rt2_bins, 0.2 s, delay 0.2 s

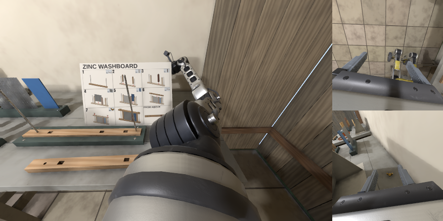R 268 -761 160, 91 -13 -38, -13 -99 4, 55. L 348 324 293, 0 0 -100, 0 -100 0, 110. Base. Head -80 34. Camera 56 -87 372, 15 -81 -56, -98 -18 0

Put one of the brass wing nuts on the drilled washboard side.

0 128 128 127 128 128 128 128 128 128 128 128 128 128 0 128 128 128 128 128
